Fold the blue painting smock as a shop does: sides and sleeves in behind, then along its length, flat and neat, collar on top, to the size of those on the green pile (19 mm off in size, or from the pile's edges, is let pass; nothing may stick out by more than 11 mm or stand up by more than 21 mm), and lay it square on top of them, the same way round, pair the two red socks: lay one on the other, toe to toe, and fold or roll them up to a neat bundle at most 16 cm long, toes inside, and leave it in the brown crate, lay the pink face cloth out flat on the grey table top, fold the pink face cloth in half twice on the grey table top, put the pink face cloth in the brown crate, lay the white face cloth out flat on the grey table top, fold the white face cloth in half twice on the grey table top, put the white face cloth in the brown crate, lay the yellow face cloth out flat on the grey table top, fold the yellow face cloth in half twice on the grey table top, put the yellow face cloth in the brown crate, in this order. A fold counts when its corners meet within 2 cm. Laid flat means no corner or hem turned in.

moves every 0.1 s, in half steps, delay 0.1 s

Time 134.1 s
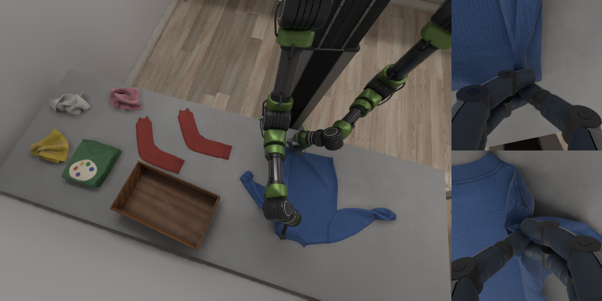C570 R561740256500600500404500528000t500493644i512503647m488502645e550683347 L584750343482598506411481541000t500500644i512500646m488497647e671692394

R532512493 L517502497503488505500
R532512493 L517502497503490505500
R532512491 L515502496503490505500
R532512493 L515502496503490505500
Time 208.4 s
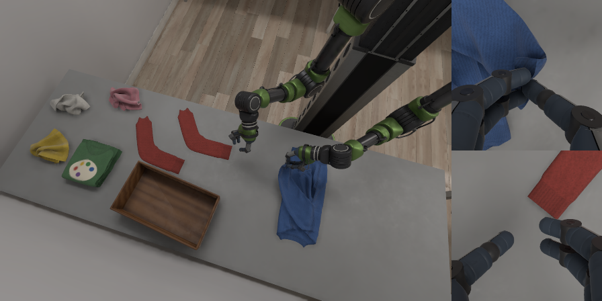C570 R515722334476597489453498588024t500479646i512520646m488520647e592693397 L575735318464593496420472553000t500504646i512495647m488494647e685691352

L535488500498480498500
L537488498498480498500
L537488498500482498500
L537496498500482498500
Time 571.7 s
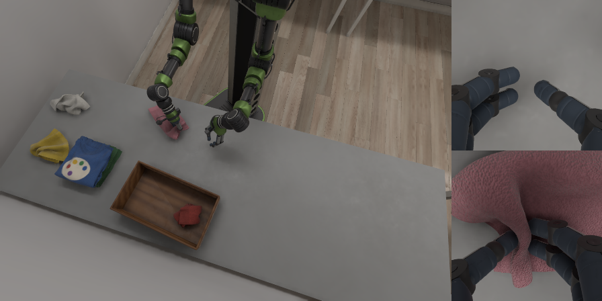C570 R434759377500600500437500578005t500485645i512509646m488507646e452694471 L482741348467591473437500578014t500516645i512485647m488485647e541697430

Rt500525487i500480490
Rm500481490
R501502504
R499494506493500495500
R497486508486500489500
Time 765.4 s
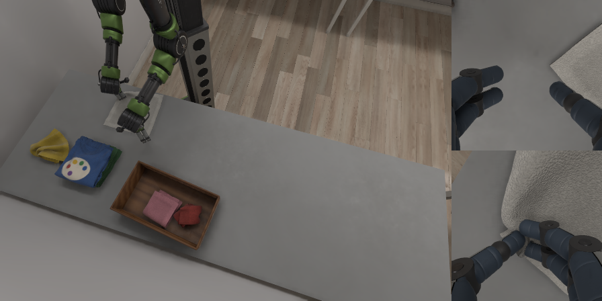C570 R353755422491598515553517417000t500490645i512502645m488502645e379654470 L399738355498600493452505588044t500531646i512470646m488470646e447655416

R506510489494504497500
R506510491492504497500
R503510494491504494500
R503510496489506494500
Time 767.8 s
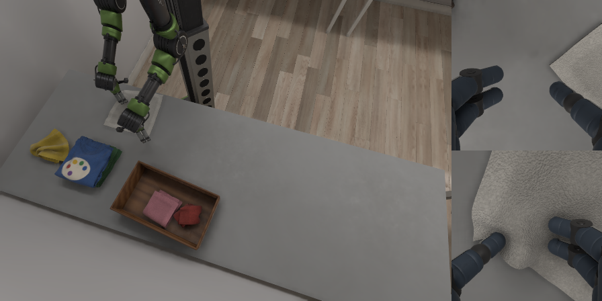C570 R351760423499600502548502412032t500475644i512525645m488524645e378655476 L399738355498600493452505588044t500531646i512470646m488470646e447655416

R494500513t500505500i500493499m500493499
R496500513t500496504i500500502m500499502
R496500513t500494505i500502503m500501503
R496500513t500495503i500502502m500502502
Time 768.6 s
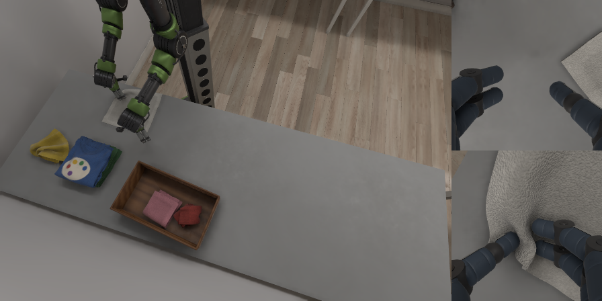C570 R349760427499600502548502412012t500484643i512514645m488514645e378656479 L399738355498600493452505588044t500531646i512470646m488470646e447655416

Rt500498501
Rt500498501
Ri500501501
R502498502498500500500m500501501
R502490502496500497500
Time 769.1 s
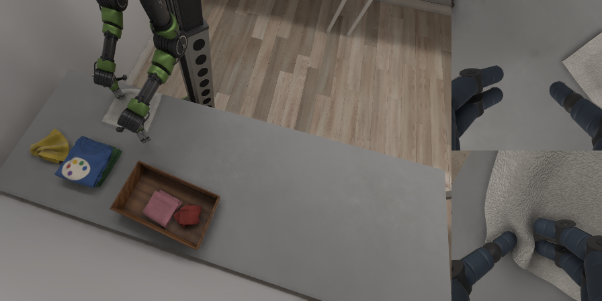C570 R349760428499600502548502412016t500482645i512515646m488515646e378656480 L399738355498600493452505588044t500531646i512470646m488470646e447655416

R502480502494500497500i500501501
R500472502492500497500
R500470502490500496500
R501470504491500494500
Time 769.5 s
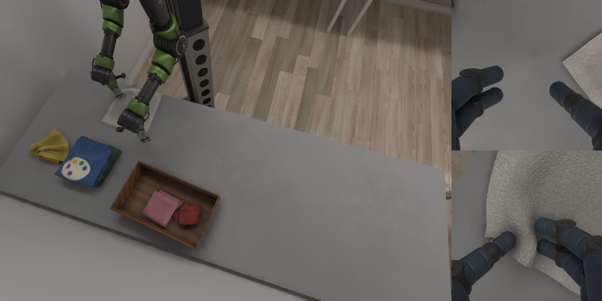C570 R349756428501600498548498412018t500481645i512516647m488516647e379657484 L399738355498600493452505588044t500531646i512470646m488470646e447655416

R502470502491500494500
R502468502492500497500
R500470502492500497500
R500480502494500497500
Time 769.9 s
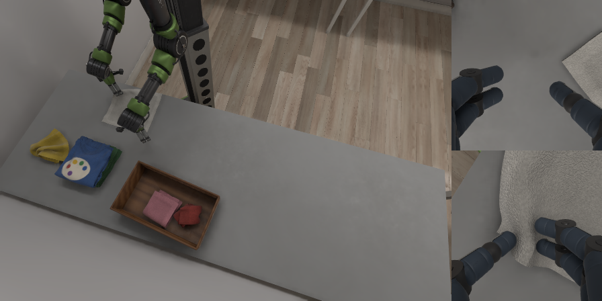C570 R349750428504600492547491412018t500481645i512516647m488516647e381657491 L399738355498600493452505588044t500531646i512470646m488470646e447655416

R502490502
hold
hold
hold
hold
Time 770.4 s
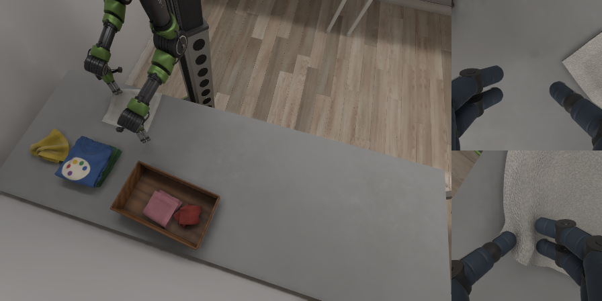C570 R349749428505599491547490413018t500481645i512516647m488516647e381657492 L399738355498600493452505588044t500531646i512470646m488470646e447655416

hold
R500506500
R500510500t500496501i500504500m500504500
R502514500t500488501i500513500m500513500
R502512498t500483501i500518500m500519500
R502512498t500485500i500516500
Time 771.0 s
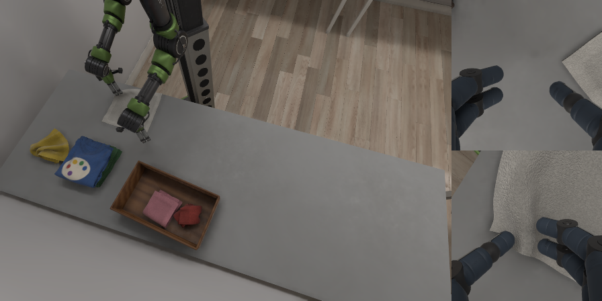C570 R349751428505599491547490412025t500478646i512520647m488519647e381657491 L399738355498600493452505588044t500531646i512470646m488470646e447655416

R502510498m500510500
R502508500
R502506500
Rm500501500
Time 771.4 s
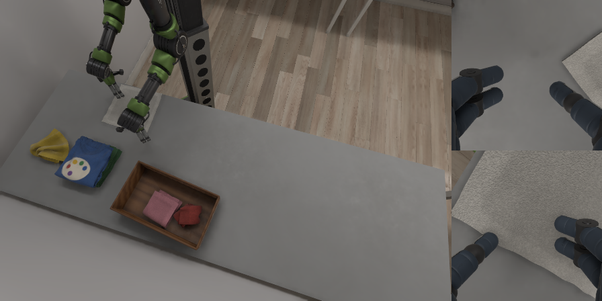C570 R349753427505599491547490412055t500463646i512535647m488535647e381657490 L399738355498600493452505588044t500531646i512470646m488470646e447655416

R502500498i500501500
hold
hold
R502500500
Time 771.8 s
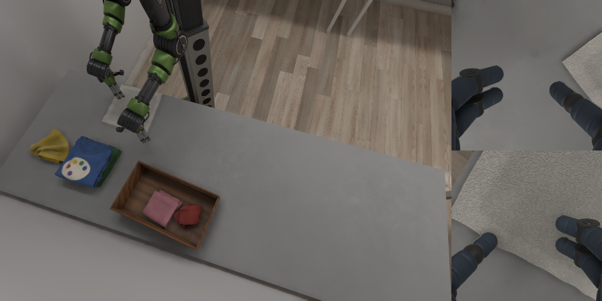C570 R349753427505599491547490413056t500463646i512536647m488535647e381657489 L399738355498600493452505588044t500531646i512470646m488470646e447655416

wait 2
R500480500498500500500
R500462498
R500450498496500499500
R500448500496500497500
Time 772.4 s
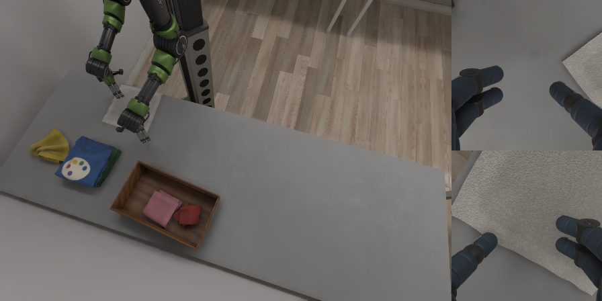C570 R349750427505599490547489413056t500463646i512536647m488535647e381657491 L399738355498600493452505588044t500531646i512470646m488470646e447655416

R498448500496500497500
R498450498
R500466498
hold
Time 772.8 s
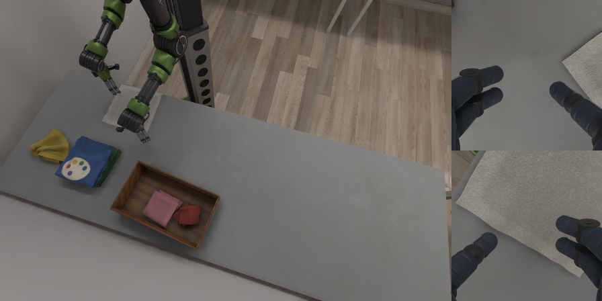C570 R349741426506599488547486413056t500463646i512536647m488535647e382657494 L399738355498600493452505588044t500531646i512470646m488470646e447655416

hold
hold
hold
B500498506
B501493517
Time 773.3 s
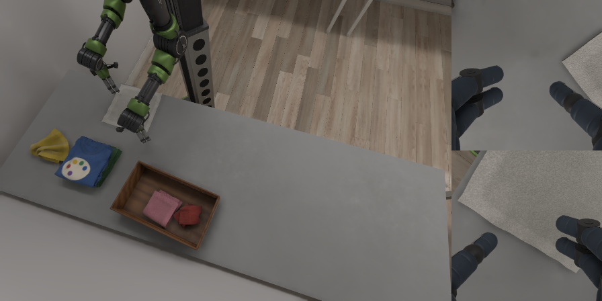C570 R349739426507599488547487413056t500463646i512536647m488535647e382657495 L399738355498600493452505588044t500531646i512470646m488470646e447655416

B503488529
B504484539
R497500506 B504481549
B505477558
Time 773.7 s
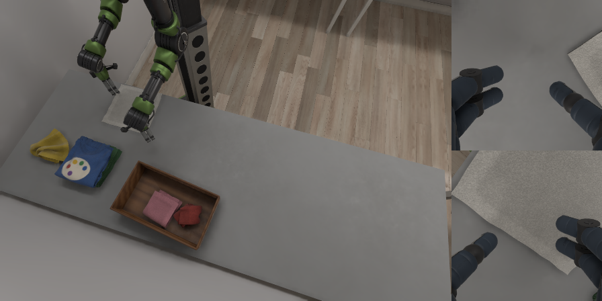C570 R349739423507599489554487417056t500463646i512536647m488535647e376657494 L404738356498600493445505583044t500531646i512470646m488470646e447655421

B506474566
B507472571
B508471575
B508471577
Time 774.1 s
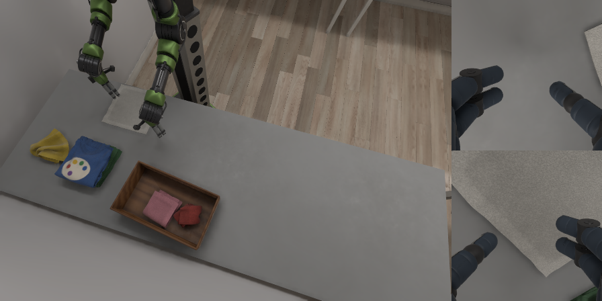C570 R349739416509599490569487429056t500463646i512536647m488535647e362657492 L416738362500600493430505571044t500531646i512470646m488470646e446655434

B507471577
B507471574
B507472570
B506475565
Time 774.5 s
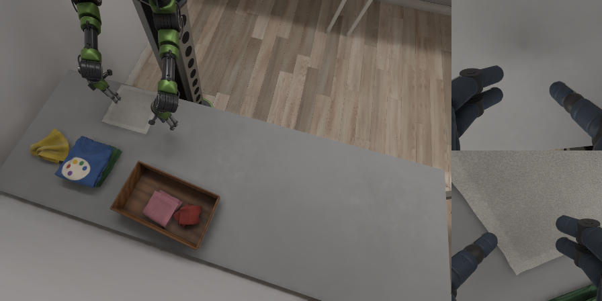C570 R350739408511599493584487447056t500463646i512536647m488535647e346657484 L429738371501600493415505553044t500531646i512470646m488470646e441655448

B505478558
B505481549
B504485539
B502489527
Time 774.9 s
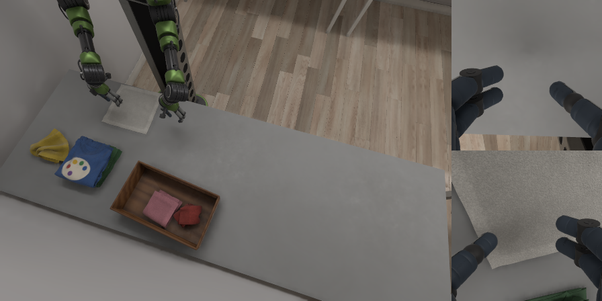C570 R353739402513599495592486463056t500463646i512536647m488535647e335657477 L436737380503600493407505537044t500531646i512470646m488470646e435655457

B501494515
hold
hold
hold
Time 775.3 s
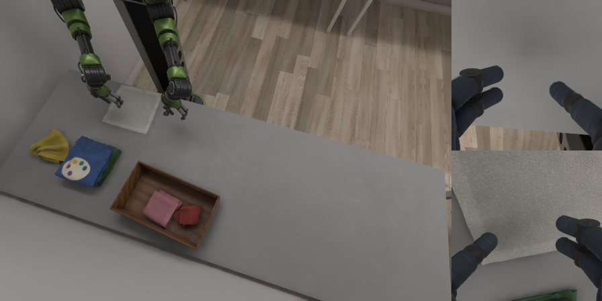C570 R354739400513599496594486468056t500463646i512536647m488535647e332657474 L438737382503600494405505532044t500531646i512470646m488470646e433655460

hold
hold
hold
R492500501500514500500t500505500i500495500m500495500 L484500501500510500500
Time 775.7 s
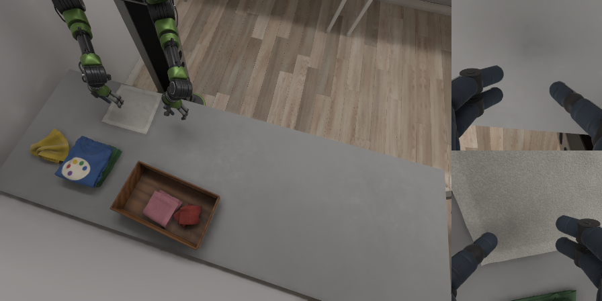C570 R354739400513599496594487468056t500463646i512536647m488535647e332657474 L439738382503600494405505532044t500531646i512470646m488470646e433655460

R488500500500528502500 L470502499498522500500
R484502499498538502500t500505500i500495500m500495500 L460502497498530498500
R484502499498540502500t500503499 L456502496498532498500
R482502499498542502500t500508499i500494499m500494499 L456502496498532498500
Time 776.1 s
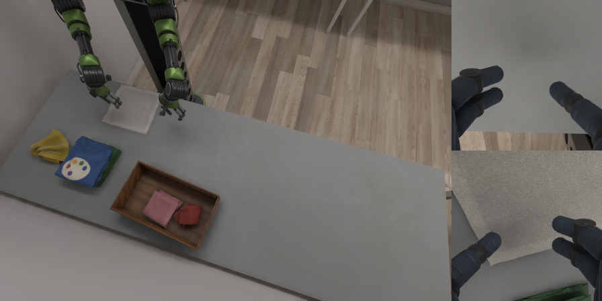C570 R352739400511599494589487455047t500467646i512532647m488531647e332657473 L435738382503600493409506542044t500531646i512470646m488470646e434655460

R482502499500542500500t500501500i500499500m500499500 L456504496498532500500
R480502499500542500500 L456504496498532500500
R482502497500540502500 L456504498500530500500
R482502497498540502500 L456502496500530500500
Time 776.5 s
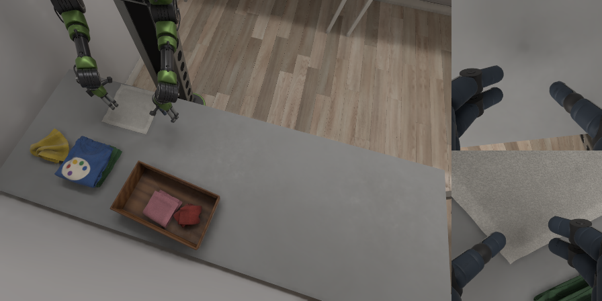C570 R349740399509599490574487434041t500470645i512529647m488529647e333657472 L427739381503600491420507559044t500531646i512470646m488470646e437656457

R484502499498540502500 L456502496498530500500
R482502499498542502500 L456502496498532500500
R482502499500542502500 L458502499498532500500
R482502499500542502500 L458502497498532498500
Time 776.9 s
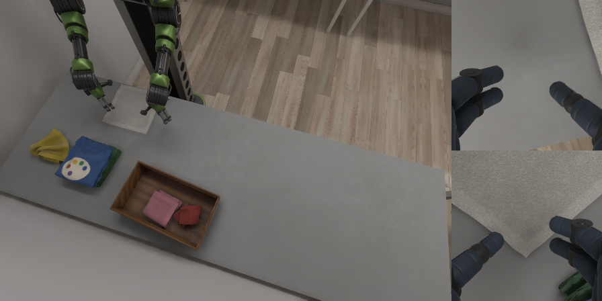C570 R346740399505599487555487418043t500469645i512530647m488529647e333657471 L419740380502600490432508573044t500531646i512470646m488470646e439656454

R484502497500540502500 L458504497498532498500
R487504496500540500500 L458506499500530500500
R491506494502540498500 L462506499502528500500
R493508495503540496500 L464508500502526500500
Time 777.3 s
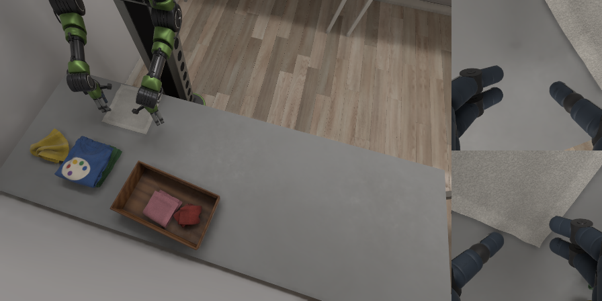C570 R342741398501599487533487406043t500469645i512530647m488529647e333657470 L411740379501599489448510585044t500531646i512470646m488470646e440657450

R493508493503540496500 L464510500502526498500
R493508493503538496500 L464510500502526498500
R493508493505538497500 L464508500502528498500
R493508493505540497500 L464508500502528500500
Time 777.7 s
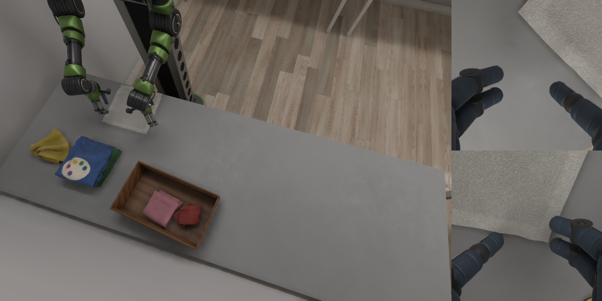C570 R341743396499599488508488401043t500469645i512530647m488529647e333657466 L404742379500600491463509593044t500531646i512470646m488470646e439657444

R495508491503540496500 L464510500504528501500
R495508493502540498500 L464510500504526501500
R493508493502540498500 L465510500502526498500
R493508493505540497500 L465508500502526498500
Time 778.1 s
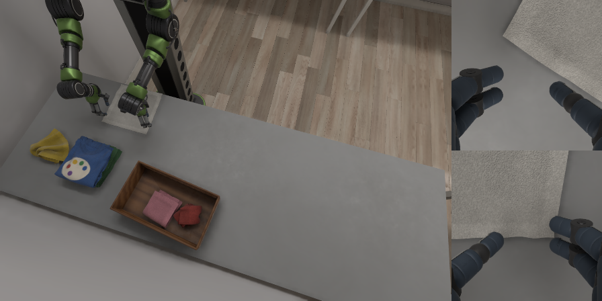C570 R340744395499600491483491402043t500469645i512530647m488529647e333657463 L398744378499600493480507598044t500531646i512470646m488470646e436657438

R493508493503538496500 L464508500502528498500
R493508493503538496500 L464508500502528500500
R493508495503538496500 L465510500502526500500
R497504495502526498500 L478506500
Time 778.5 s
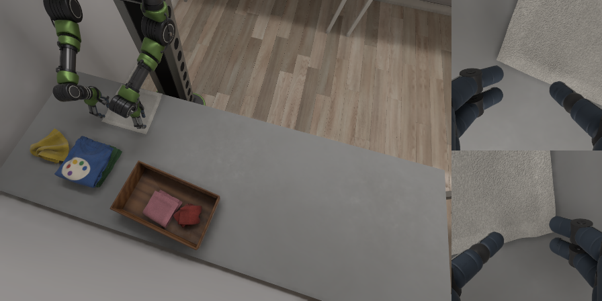C570 R339746393498600494460494409043t500469645i512530647m488529647e332656460 L391746378499600494497506600044t500531646i512470646m488470646e433657433

L490502500500508500500
hold
hold
hold
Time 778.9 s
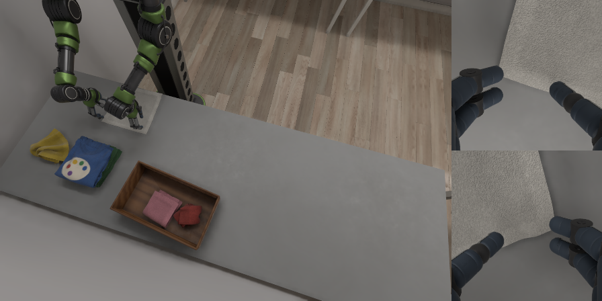C570 R338747392498600495449495414043t500469645i512530647m488529647e332656459 L388747377499600495504506600044t500531646i512470646m488470646e431656430

L500498502
R500500502
hold
L500498502
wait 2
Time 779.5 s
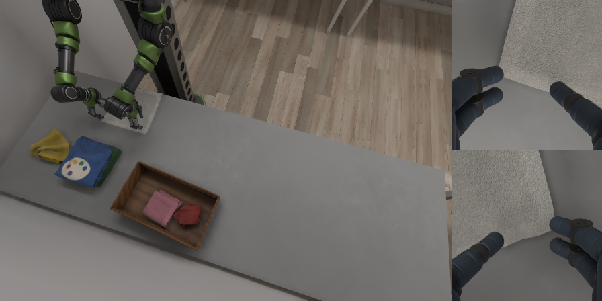C570 R338747392498600495450495414043t500469645i512530647m488529647e332656459 L388747378498600495504506600044t500531646i512470646m488470646e431656430

R499514504502492498500 L499516504502508498500
R495530503504486499500 L497532504504516499500
R493542503504480499500 L497542504505522497500
R493544503504480501500 L496542501505520497500
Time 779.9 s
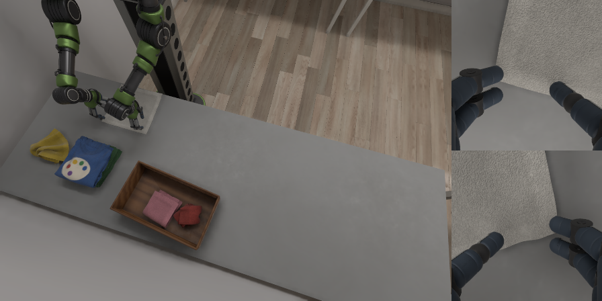C570 R338750393499600497454497411043t500469645i512530647m488529647e332656457 L388750378499600496510504599044t500531646i512470646m488470646e429656428

R497536504504484501500 L498534502504514499500
R499526504 L500524502
R501518504502498498500 L502518502502502500500
R500516502 L502516502
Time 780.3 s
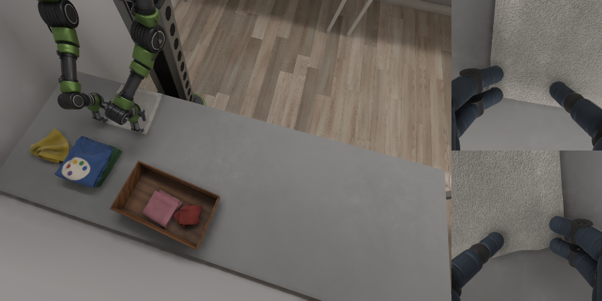C570 R337757393499600499462499407043t500469645i512530647m488529647e332655451 L387756378500600499518501598044t500531646i512470646m488470646e425655423

R500516502 L500516502
R500516502502500500500 L500516502502500498500
R500510500 L500512502
hold
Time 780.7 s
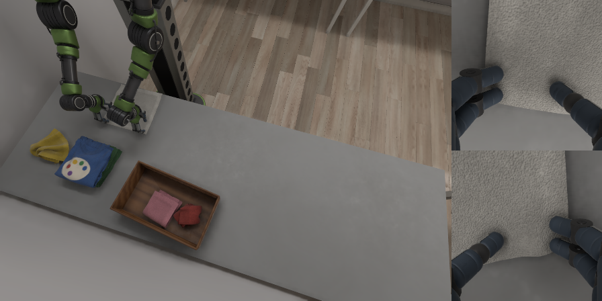C570 R337760393500600500462500408043t500469645i512529647m488529647e332653447 L387760378500600500518500598044t500531646i512470646m488470646e423653419

Ri500501500m500501500
Lm500500501
hold
Rt500504500i500497500m500496500 Lt500496500i500503501m500503501
R500502500t500505500i500496500 L500502500t500495500i500504500m500505500
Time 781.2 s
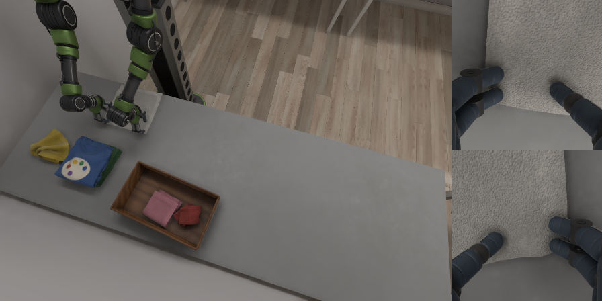C570 R337760393500600500462500408043t500469645i512529646m488529646e332653447 L387760378500600500518500598043t500531646i512470646m488470647e423653419

R500502498m500495500 L498502498t500495500i500504500m500505500
R499504496t500505500i500496500m500495500 L499502496t500495500i500505500m500505500
R499502494t500505500i500496500m500495500 L499502496t500495500i500505500m500505500
R499502494t500505500i500496500 L499502496t500495500m500505500
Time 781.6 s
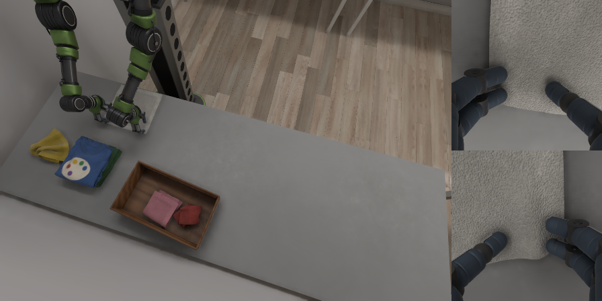C570 R337760392500600500462500408035t500473645i512526646m488525646e332653446 L387760377500600500518500598035t500526646i512474646m488475647e422653418

R499502494t500505500i500496500m500496500 L499502494t500495500i500505500m500505500
R499502494t500505500i500497501m500496500 L497502493t500495500i500504500m500505500
R499502494t500505500i500497501m500496501 L497502493t500495500i500504500m500504500
R499502494t500505500i500497501m500496501 L497502495t500495500i500504500m500504500
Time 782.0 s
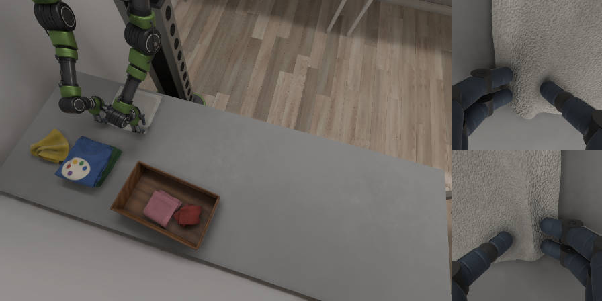C570 R337760391500600500462500408024t500478645i512520646m488520646e331652444 L386760376500600500518500598024t500521646i512480646m488480646e421652417

R499502494t500505500i500496500m500496500 L497502495t500495500i500504501m500504501
R499502494t500505500i500496500m500495500 L497502493t500495500m500504501
R499502494t500505500i500496500m500495500 L497502493t500495500i500504501m500504501
R499502494t500505500i500497501 L497502493t500494500i500505500m500505500
